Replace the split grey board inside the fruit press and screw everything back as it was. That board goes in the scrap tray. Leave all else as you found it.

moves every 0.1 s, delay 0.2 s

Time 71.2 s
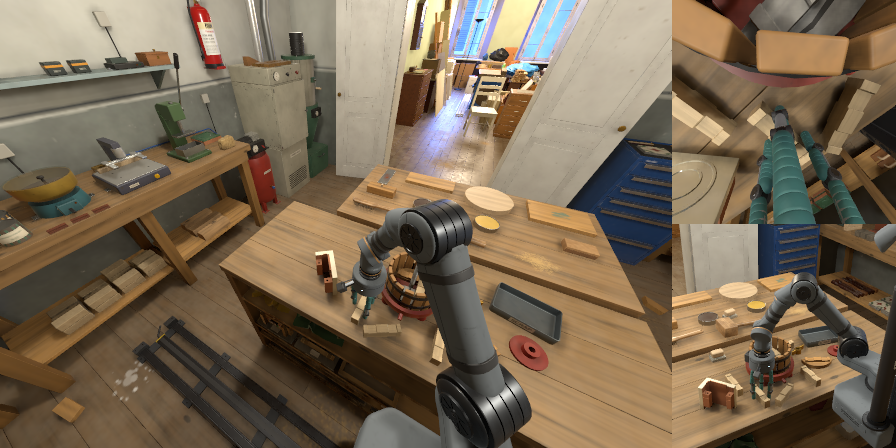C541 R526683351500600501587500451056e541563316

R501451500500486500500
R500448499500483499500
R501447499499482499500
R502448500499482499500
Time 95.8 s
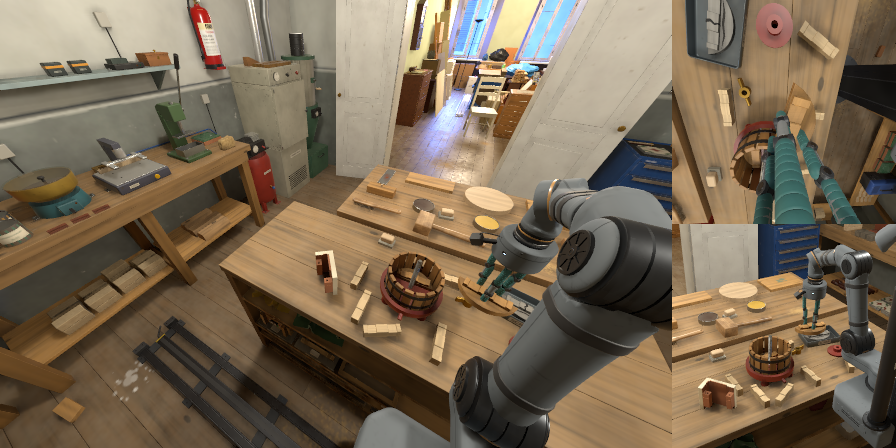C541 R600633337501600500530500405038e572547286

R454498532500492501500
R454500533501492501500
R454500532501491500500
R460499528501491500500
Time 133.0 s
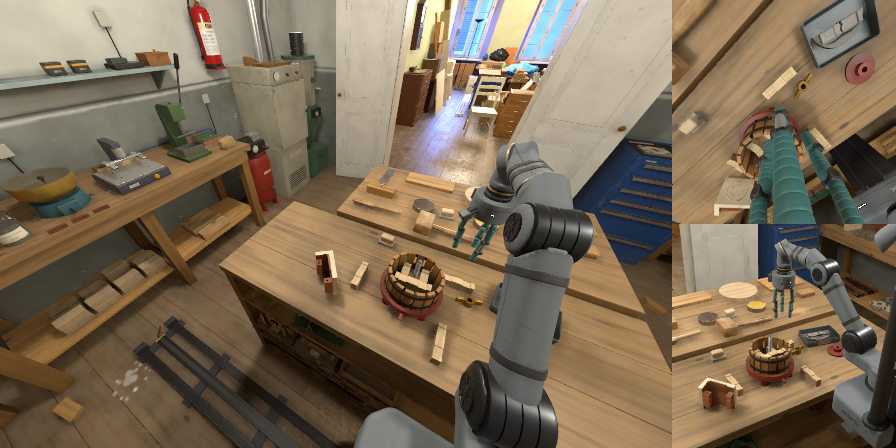C541 R611636372500600500591500458056e588567318

R509549504501484499500
R502552503501484499500
R499552502501485499500
R499548501501485499500
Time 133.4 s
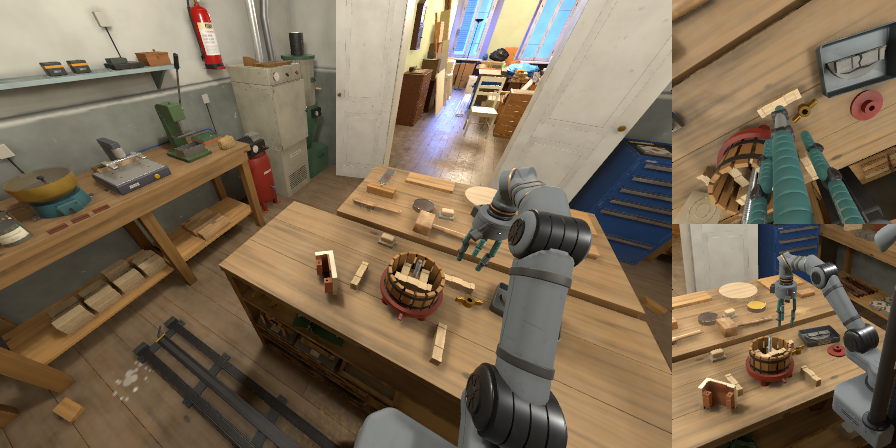C541 R617656374500600500598500480056e593572321

R499542500500485500500
R499528500500488500500
R499513500501494500500
hold
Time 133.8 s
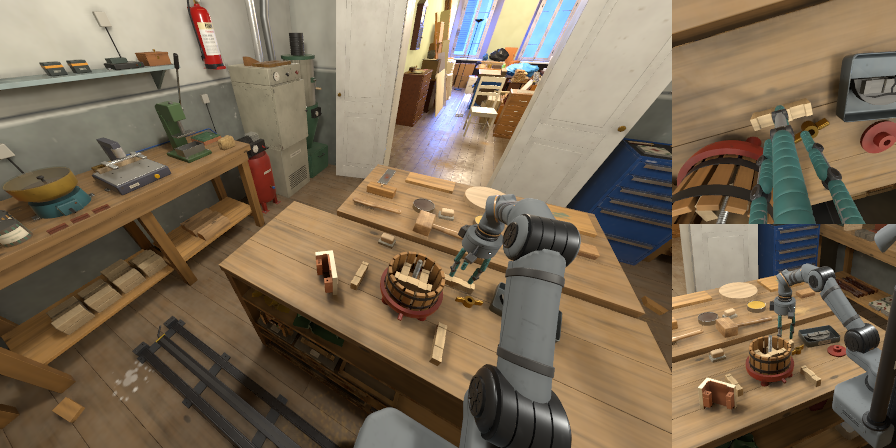C541 R617673374500600499600500500056e595577324

hold
hold
R499507500
R499513499
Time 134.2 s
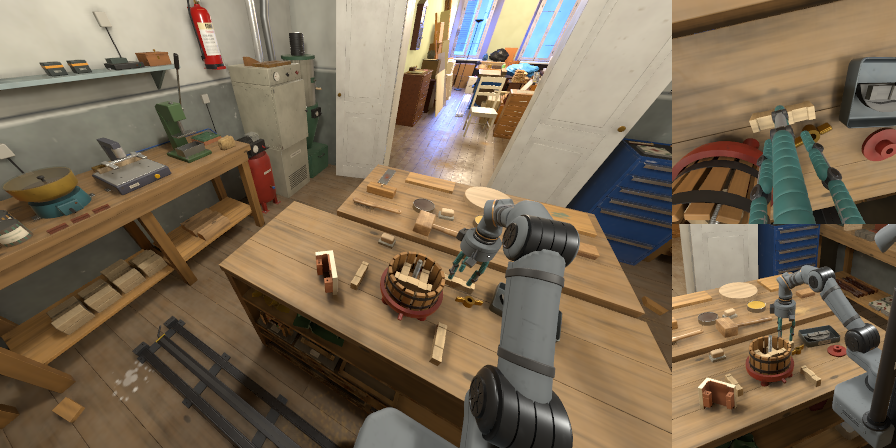C541 R617674374500600500600500502056e595577324

R499517499
R500517501
R500517501
R500515501
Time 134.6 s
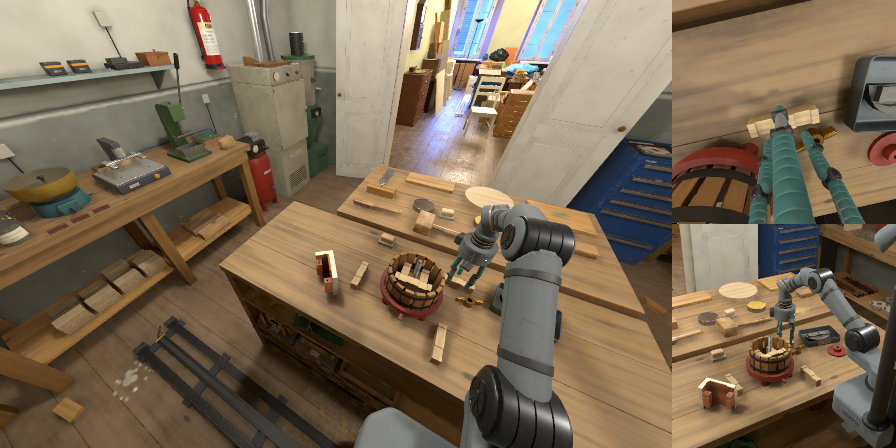C541 R617680374500600500600500502056e596579325

R500509500
hold
hold
R500499500500500500460
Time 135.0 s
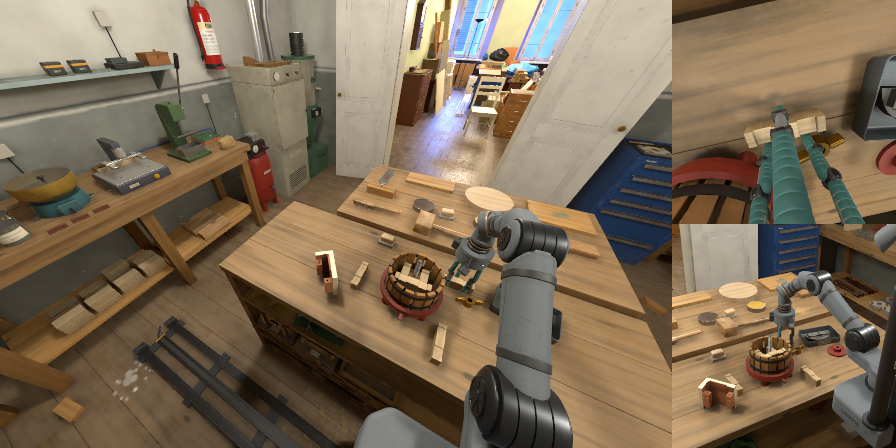C541 R617685374500600500600500502056e596581326

R501500500500500500460
R500500500500500500460
R500500500500500500460
R500500500500500500460
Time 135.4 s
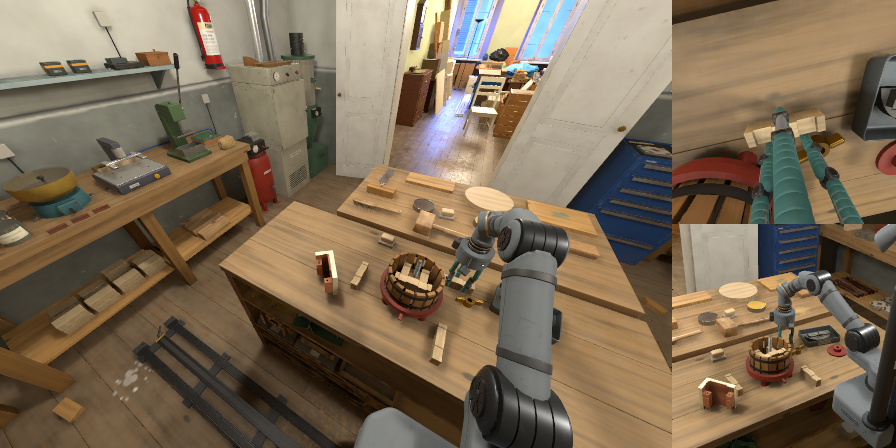C541 R617684374500600500600500502043e596581326

R500500500500500500490
R500500500500500500490
R500500500500500500490
hold
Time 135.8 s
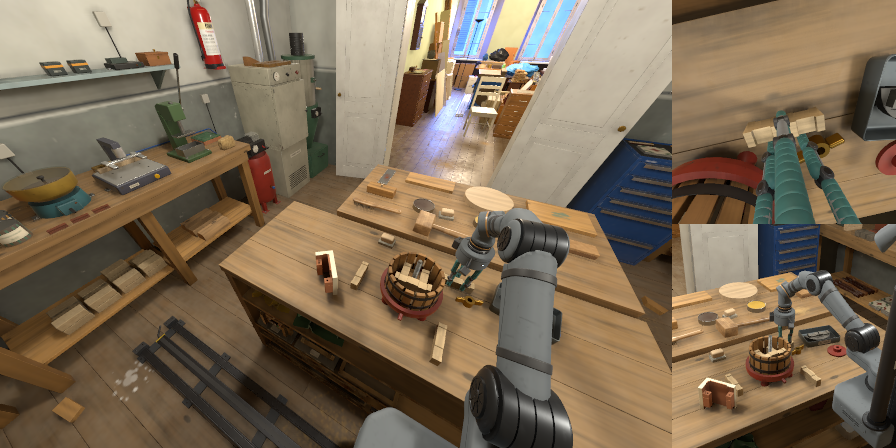C541 R617684374500600500600500502038e596581326

hold
hold
hold
R500486500
R500471500
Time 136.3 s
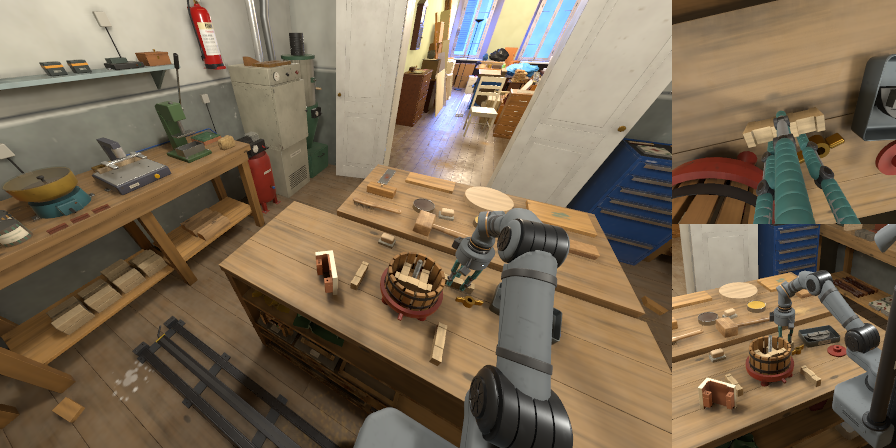C541 R617684374500600500600500502038e596581326

R500459500
R500452499
R500449500
R499449500
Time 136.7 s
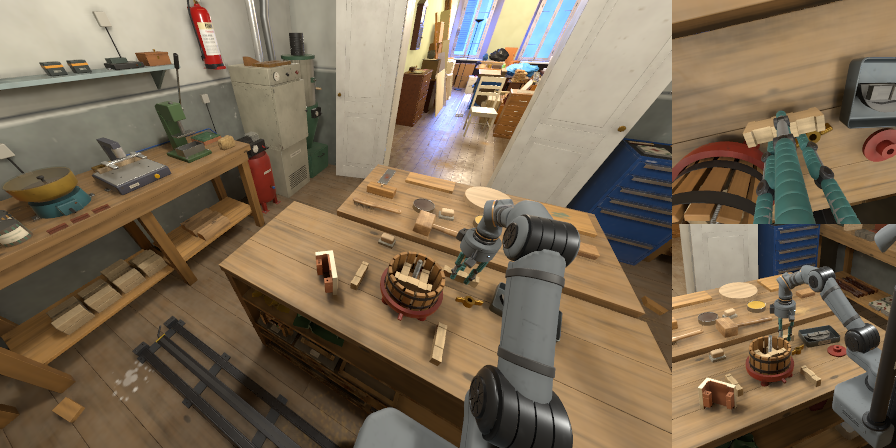C541 R617671374500600501600500502038e595577324

R499450500
R497450500
R490452499
R480457499
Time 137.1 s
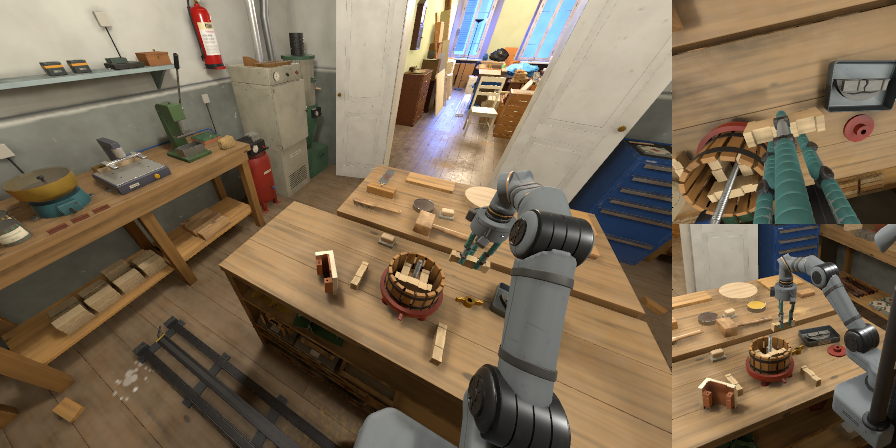C541 R616647374500600501600500502038e593570319

R467469499
R456480499
R450491498
R448497498
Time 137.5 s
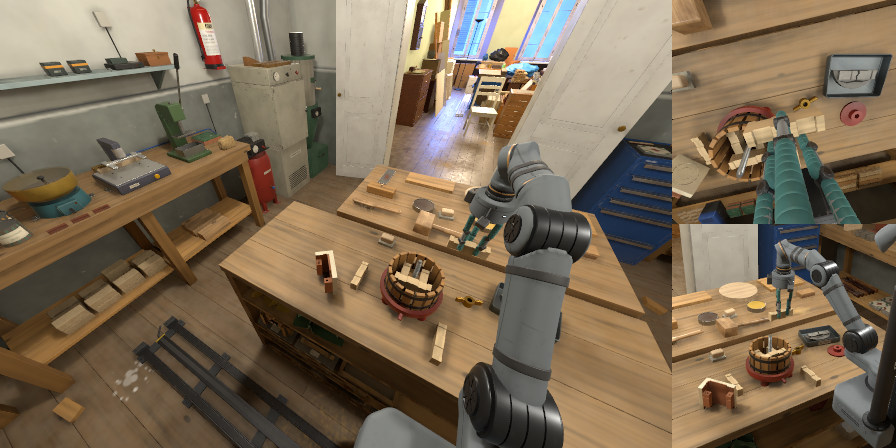C541 R606633373500600501600500502038e588567318

R449500498
R451500499
R457500499
R465500499
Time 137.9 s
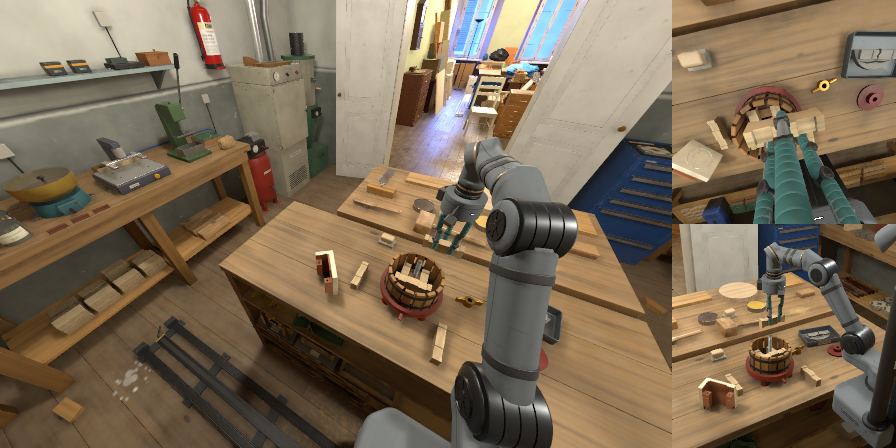C541 R585632373501600500600499502038e575560315

R481500499
hold
R501500500
hold
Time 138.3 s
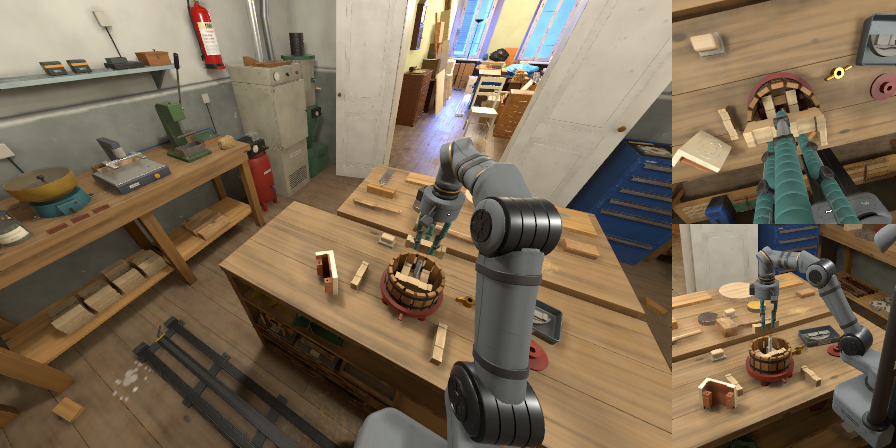C541 R573632373501600500600499502038e568558314

R500502500
R500511500
R501523499500499500500
R501535499
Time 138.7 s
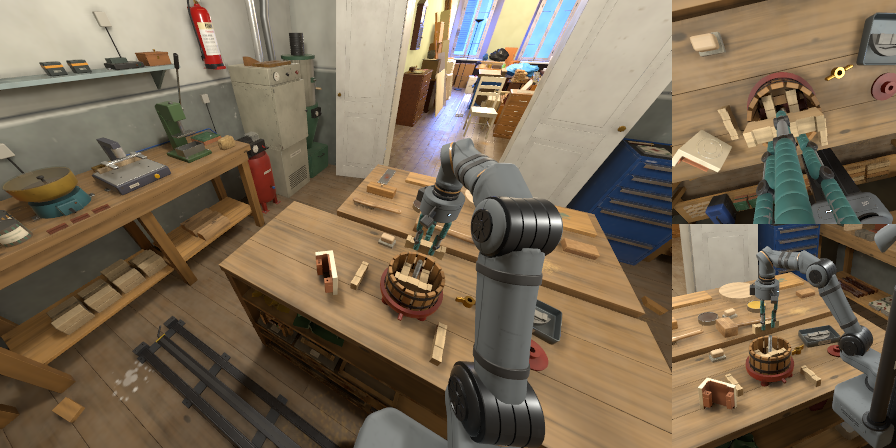C541 R573633373500600500600500502038e568558314

R501541500
R500542500
R500538500
R500529500
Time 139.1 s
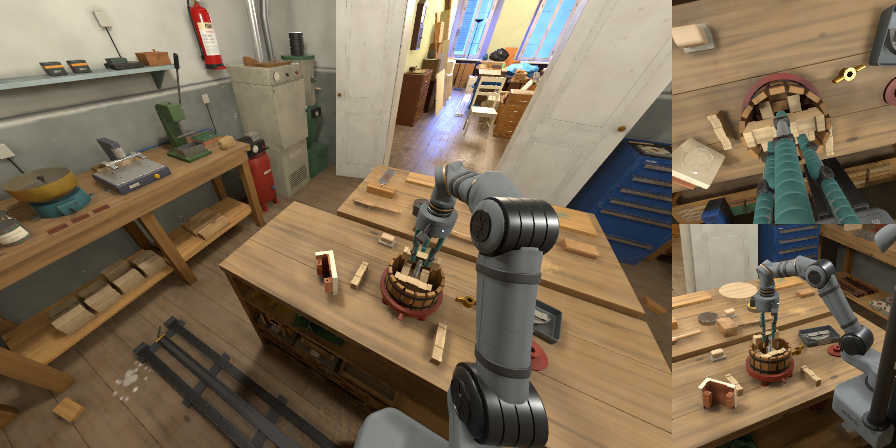C541 R573650372500600500600500503038e568560316

R500521500
R500515500
R500512500
R500506500
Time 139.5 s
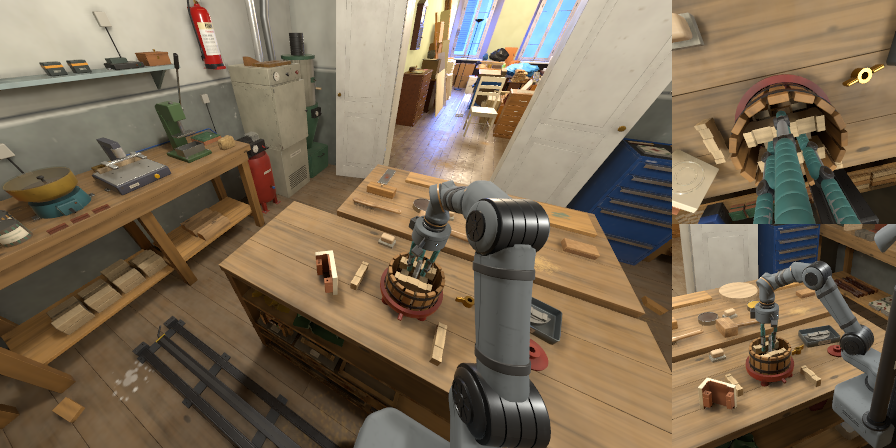C541 R573661372500600500600500503038e569563319

hold
hold
R500503500500500500518
hold
hold
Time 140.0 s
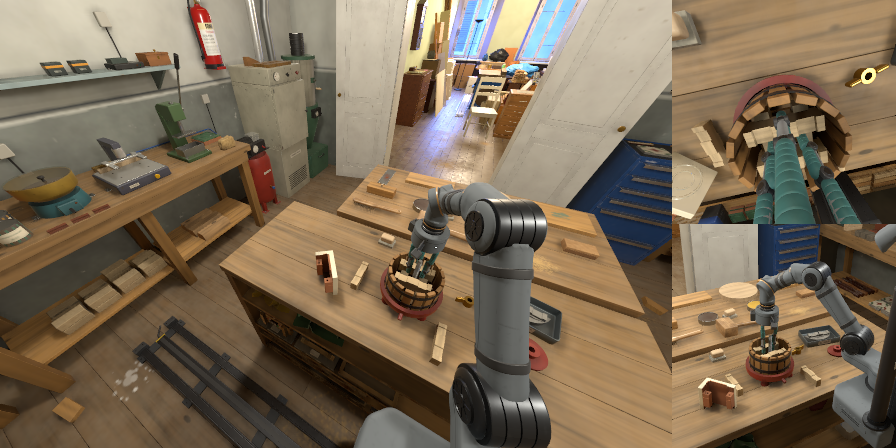C541 R573662373500600500600500502038e569563319

hold
R500499500
hold
R500492500
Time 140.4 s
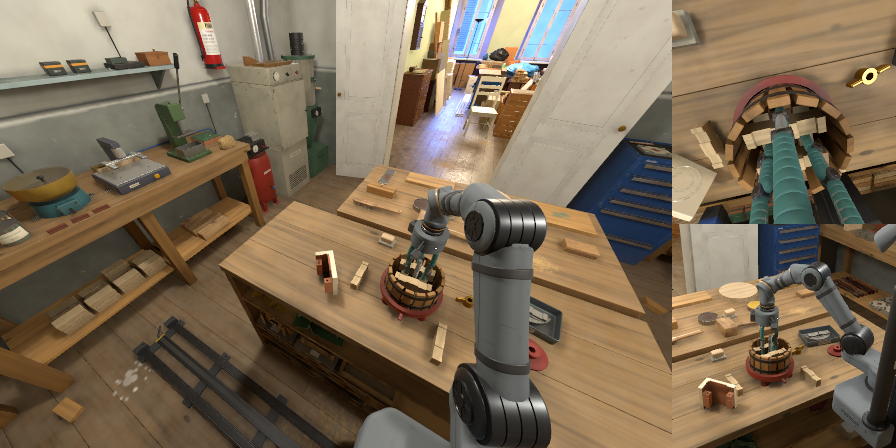C541 R573663372500600500600500502056e569563319

R500478500
R500464500
R500454499
R500450498499498500500
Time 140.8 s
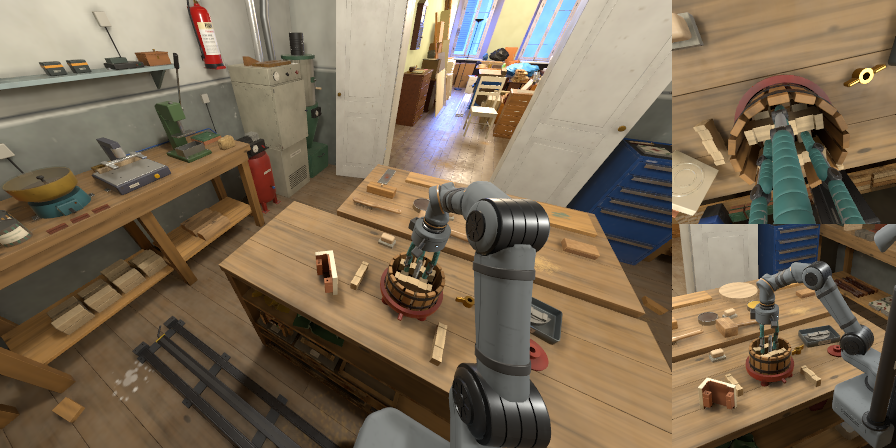C541 R573656372500600501600500503056e569561316

R500449496499495500500
R502459484499493500500
R505478466500492500500
R508492452500492500500
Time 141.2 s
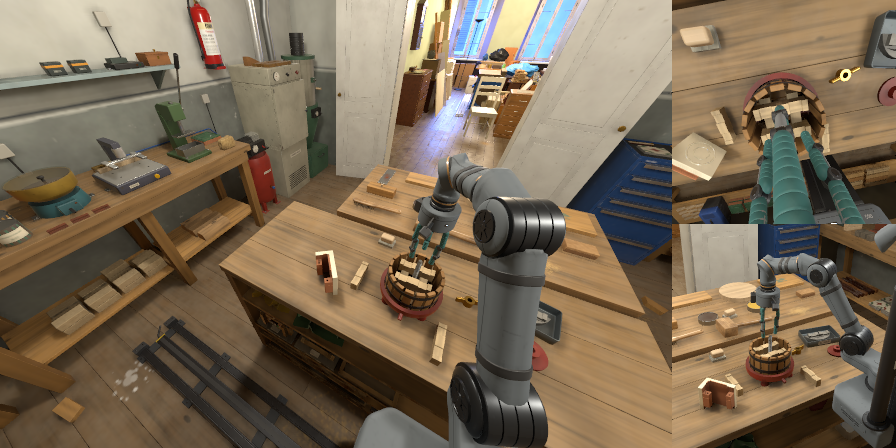C541 R573635371500600501600500507056e568556310

R509498447499492500500
R508500447499492500500
R507501447499493500500
R507503447498493500500
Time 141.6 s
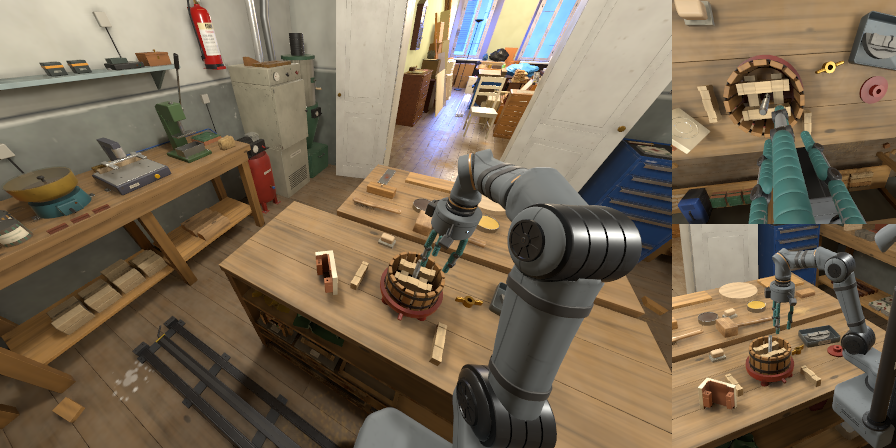C541 R576632354500600501598500518056e570549295

R508506448498492500500
R507517454498492500500
R505532464499492500500
R503544477499492500500
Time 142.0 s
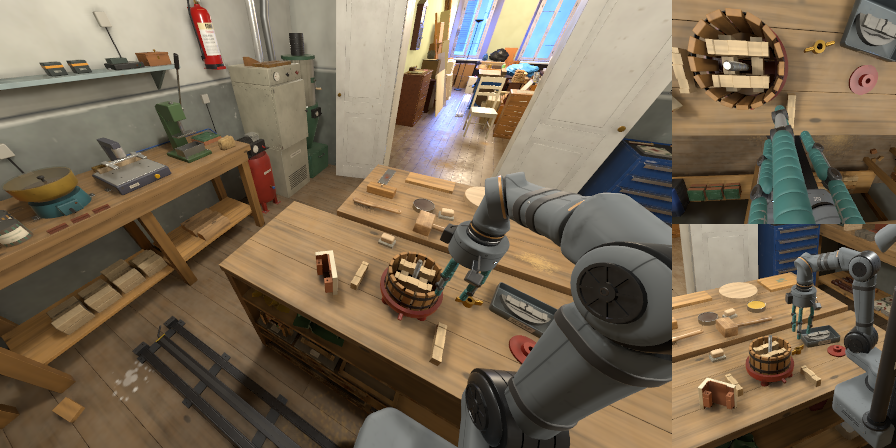C541 R578633332500600501596499529056e572545274

R502549490499493500500
R500551498499493500500
R500552501499493500500
R500548501500492500500
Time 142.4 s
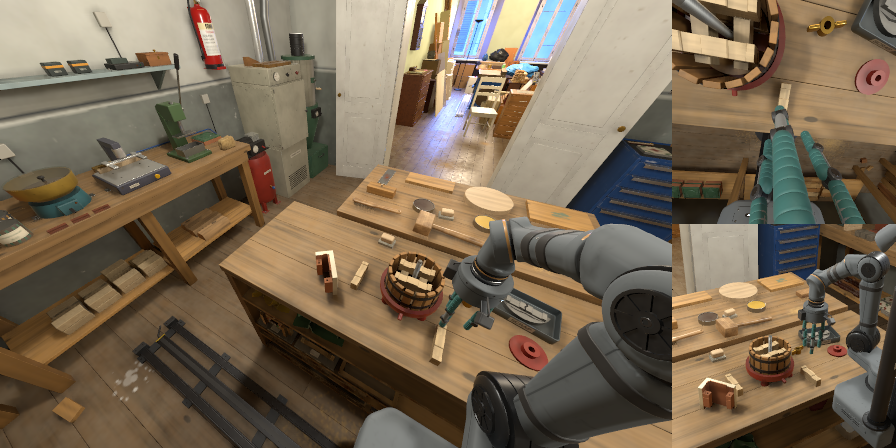C541 R580650321500600501592500539056e573545271

R500541500501492500500
R500527500501494500500
R500512500
R500502501
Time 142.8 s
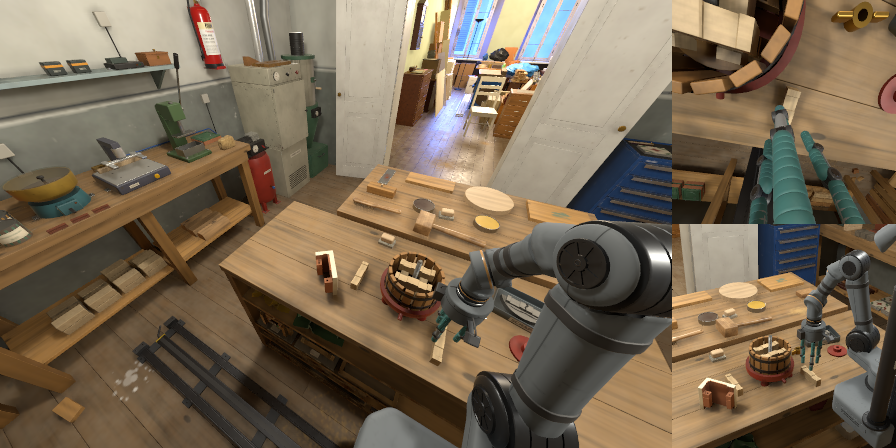C541 R580672321500600500586500551056e576549290

hold
hold
hold
R499507501
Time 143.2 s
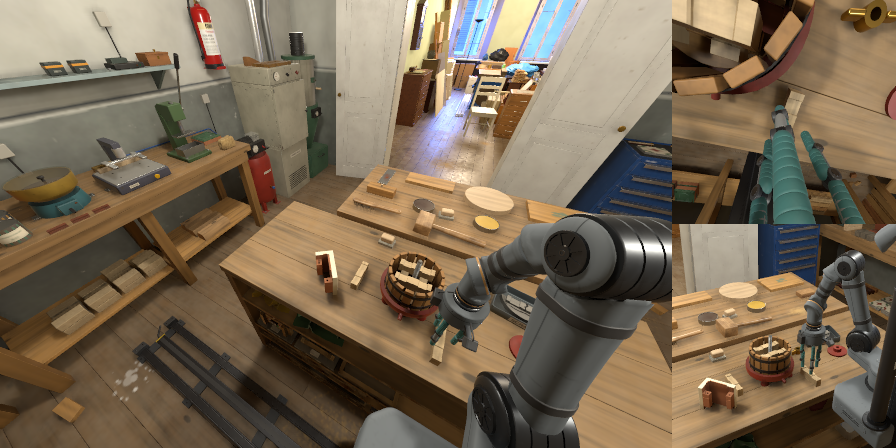C541 R580673321500600500586500552056e576549291

R499514501e505507512
R499517500e507509514
R501517499e506510514
R501516499e505510514
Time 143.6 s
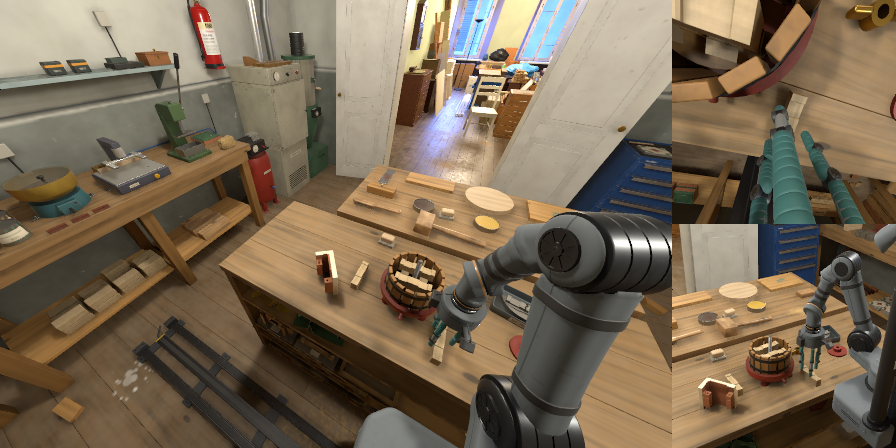C541 R580678321500600500586500552056e577551295

R500515500e504510511
R500509500
R500503499500499500500
hold
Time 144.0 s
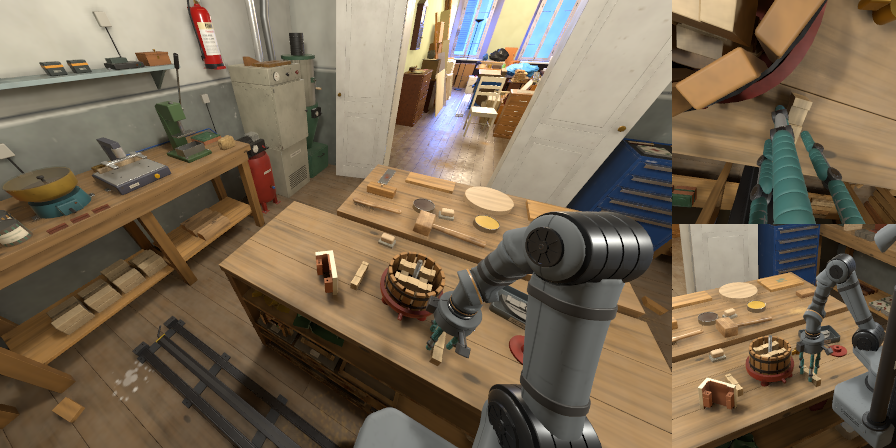C541 R580684321500600500586500552056e579555300

R500500500500500500460
R500500500500500500460
R500500500500500500460
R500500500500500500460
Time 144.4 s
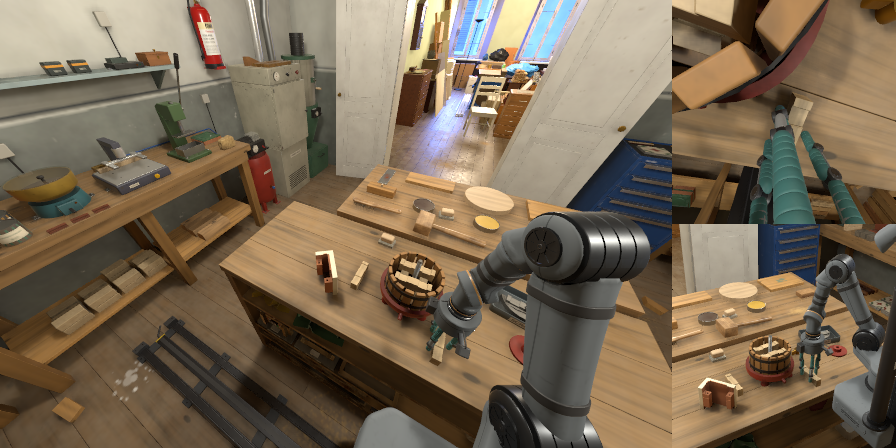C541 R580684321500600500585500552052e579555300

R500500500500500500460
R500500500500500500490
R500500500500500500490
R500500500500500500490
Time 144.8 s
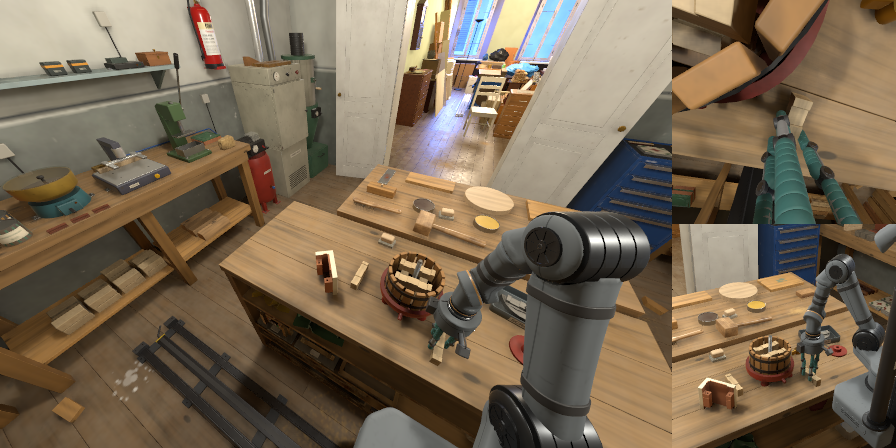C541 R580684321500600500585500552039e579555300

hold
hold
R500486500
R500472500e504487468
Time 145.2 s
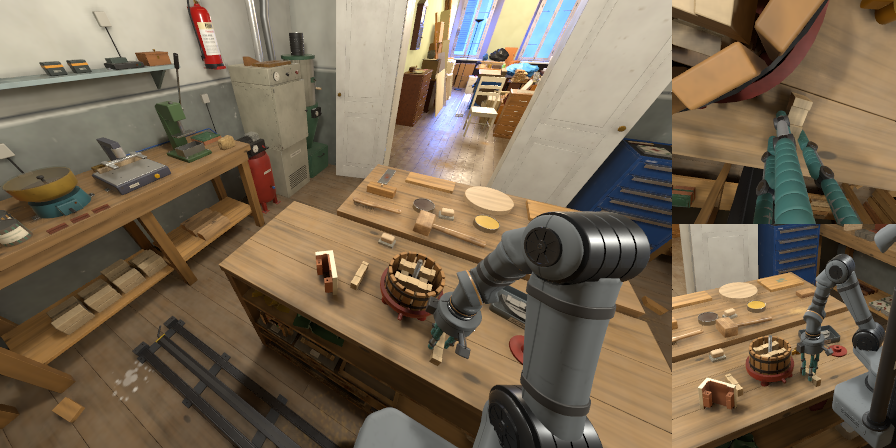C541 R580684321500600500585500552038e579555300

R500459500e506485457
R500453499
R500450500
R499450500
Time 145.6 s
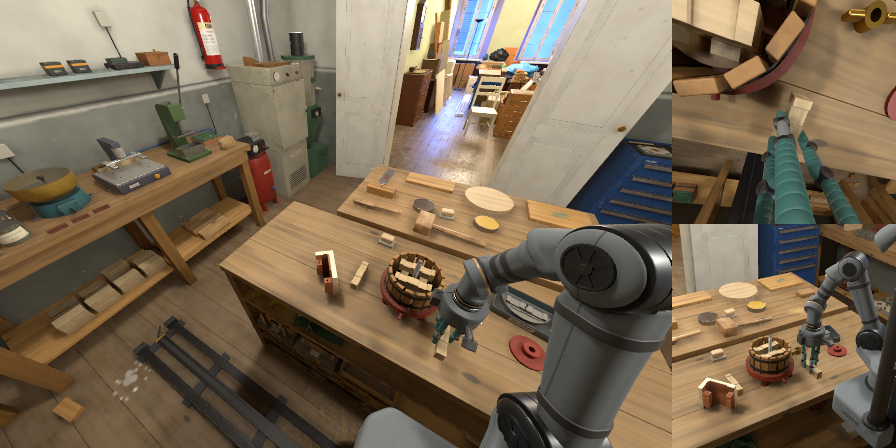C541 R580668321500600501585499552038e580549284

R500450500
R500450501
R499452509
R498457518
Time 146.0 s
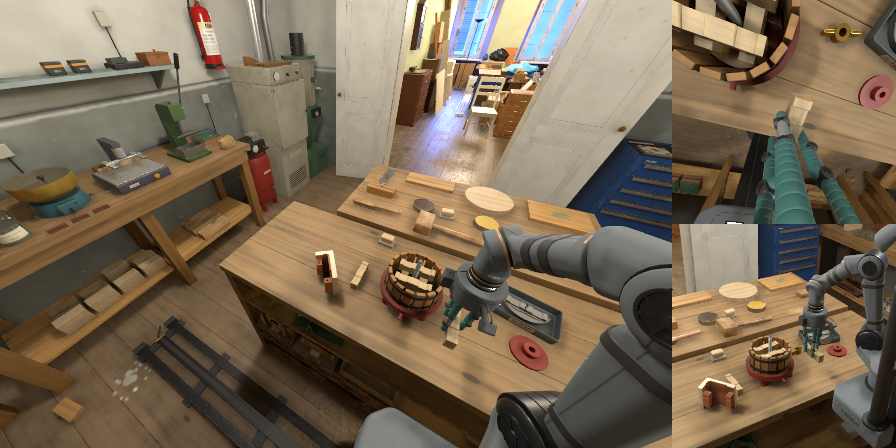C541 R580647321500600501585499552038e580545269

R496468532
R495481543
R494492549500500500500
R494498551
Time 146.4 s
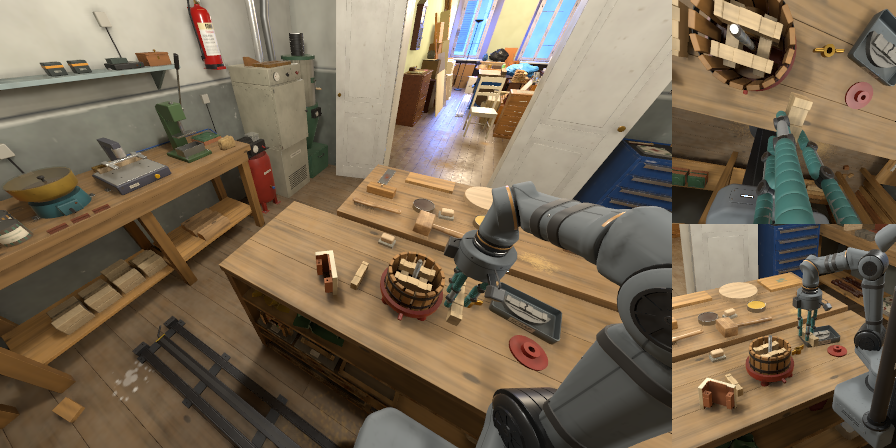C541 R579632333500600500585500552038e579546276

R495500551
R495500550
R495501544
R496501535
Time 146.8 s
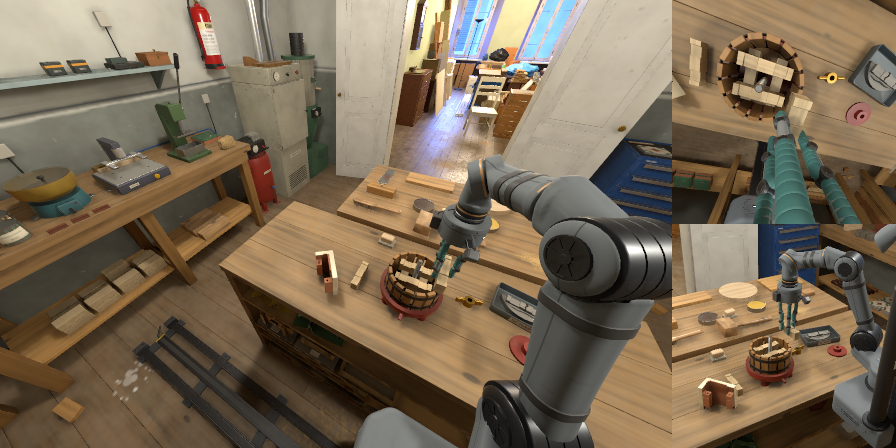C541 R577632354500600499586501552038e576552296

R498500520
hold
hold
hold
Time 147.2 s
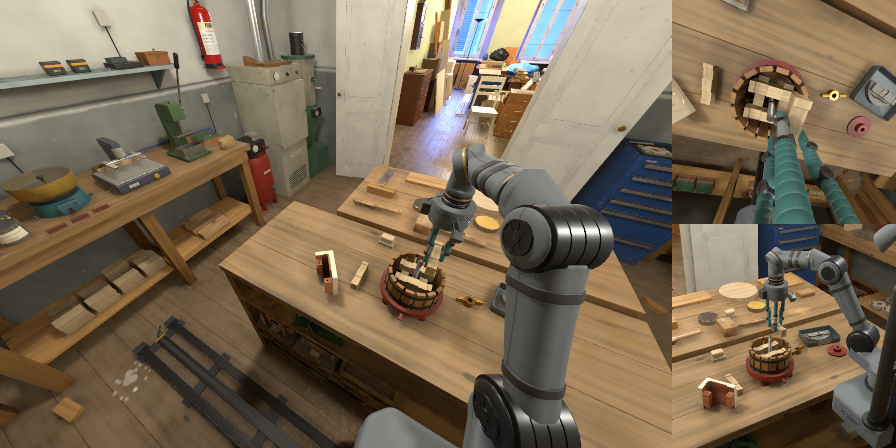C541 R576632364500600500585500552038e574555305

R500513500
R500527500
R500537500
R500539500
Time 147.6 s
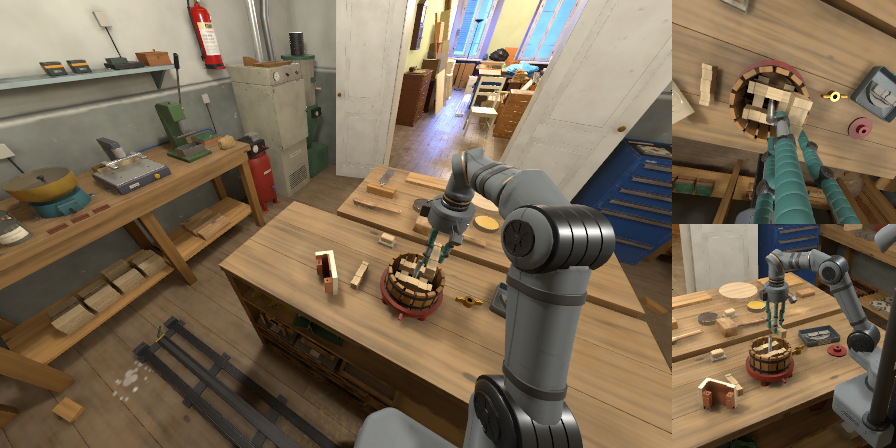C541 R576638364500600500585500552038e574556305

R500533500
R500524500
R500517499
R500513499
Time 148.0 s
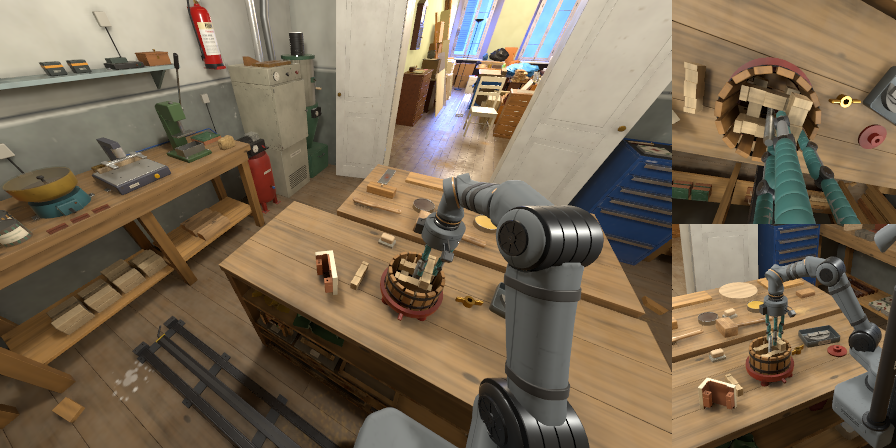C541 R576652364500600500585500552038e575558308

R500507500
hold
hold
R500502500500500501518
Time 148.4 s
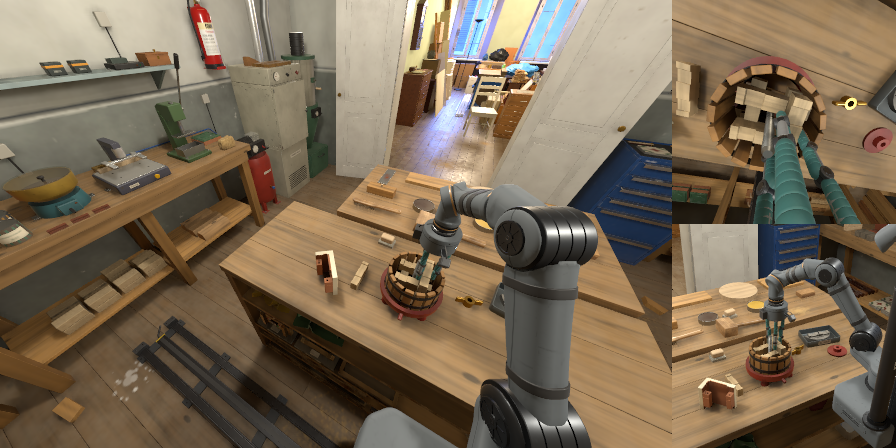C541 R576655364500600500585500552038e575559309

hold
R500502500500500500500
hold
hold
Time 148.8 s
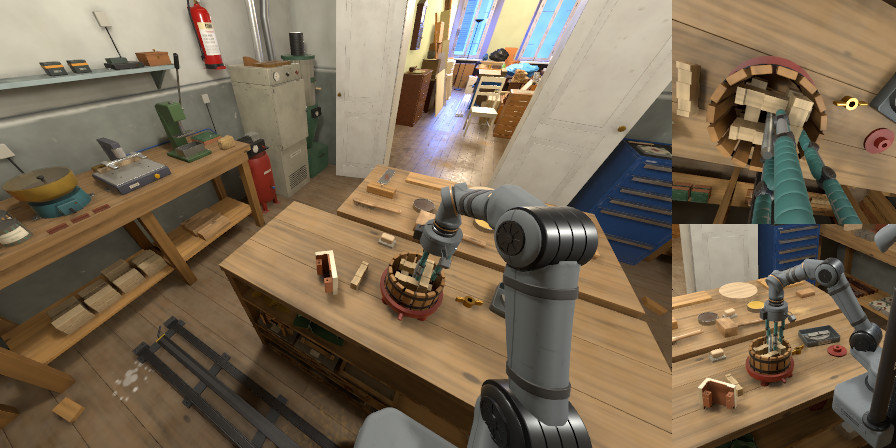C541 R576656363500600500585500552050e575559309

hold
R500491500
R500477500
R500462500500503500500
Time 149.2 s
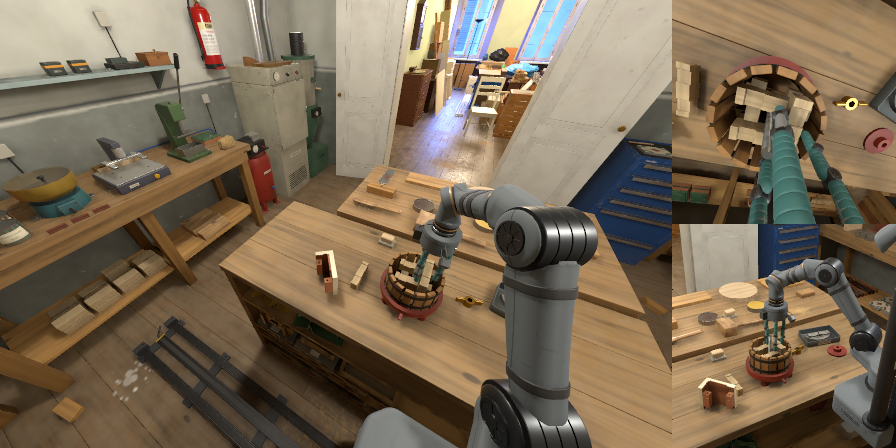C541 R576655363500600500585500552056e575559309

R500451500500508500500
R490454504500512500500
R473468511499515500500
R458484517499516500500
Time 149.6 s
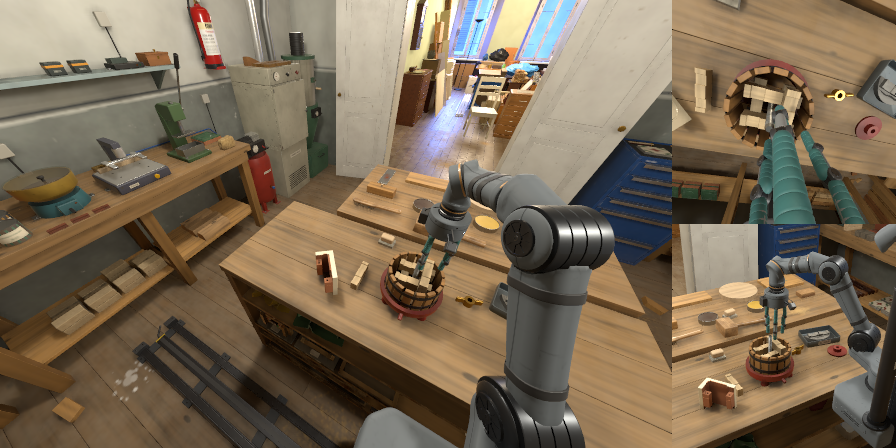C541 R574636364500600501590500543056e573555305

R450495520499516500500
R448500521500516500500
R448500521500516500500
R448501521500516500500
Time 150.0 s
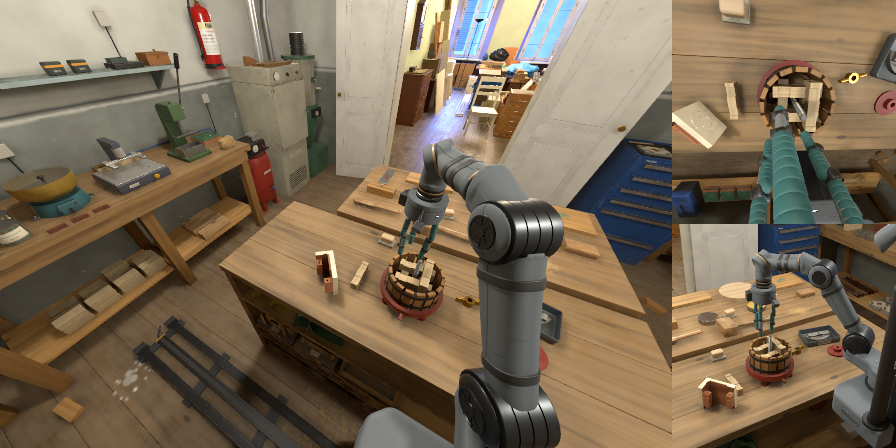C541 R558632371500600500597500524056e565558311

R449504521500516500500
R454515519501516500500
R463529516501516500500
R475541510501516501500
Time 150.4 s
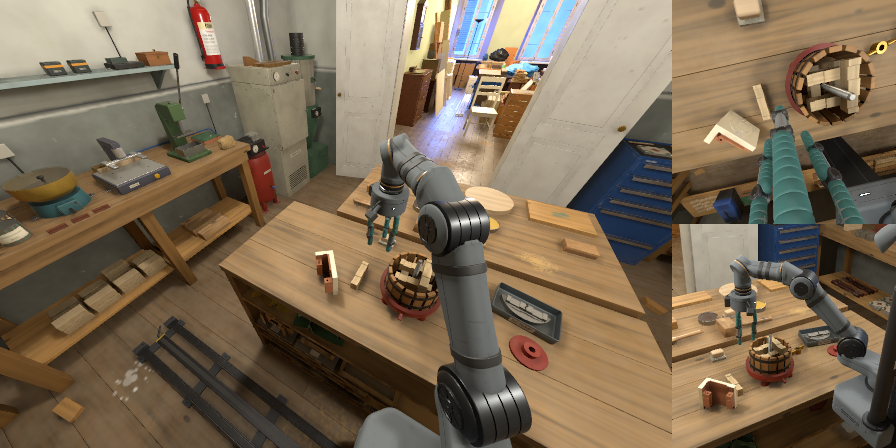C541 R534634381500600499600500496056e547567324

R488550506501515501500e500514506
R498554502501515501500
R501555501501516501500
R501552500501516501500
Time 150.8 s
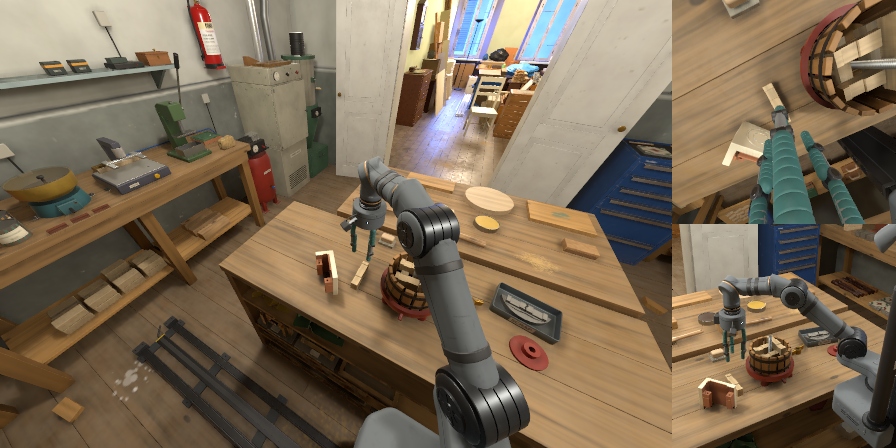C541 R527654384500600499596499473056e543574328

R500545500501516501500
R501530500501512501500
R502514499500506500500
hold
